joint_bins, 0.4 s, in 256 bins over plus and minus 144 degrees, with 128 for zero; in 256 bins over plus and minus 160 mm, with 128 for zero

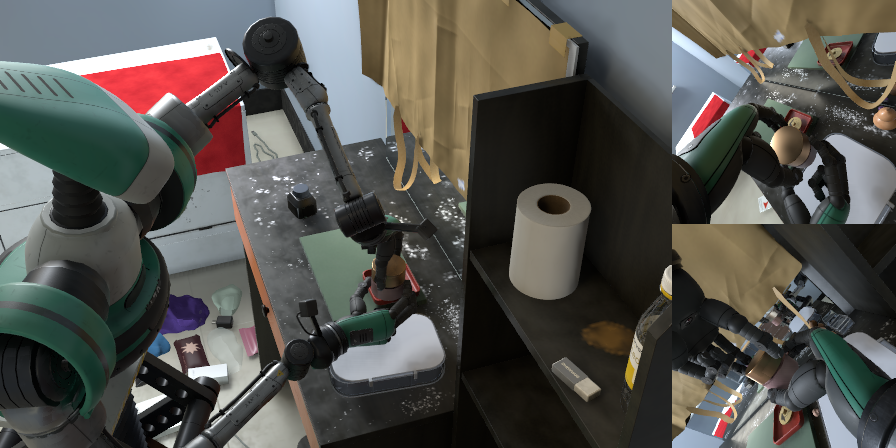R joints 20 0 -56 89 -57 -14 157, 451 248 137, 17 99 1, 99 -17 0, 53, tips 15 13 124, 24 81 125, 6 80 125, -10 43 56, -22 42 51. L joints -47 139 46 116 85 -94 147, 450 254 177, 0 1 -100, -14 -99 -1, 69, tips 15 -5 124, 23 -88 125, 7 -88 125, -10 -40 66, -22 -39 60. Torso joints 238. Camera 560 -886 1181, -13 77 -62, 99 14 -4

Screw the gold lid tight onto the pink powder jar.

128 128 128 128 128 128 128 100 128 128 128 128 128 128 128 128 128 128 128 128 128 128 128 128 128 128 127 129 128 128 177 128 127 128 128 128 128 128 130 128 128 128 128 128 128 128 128
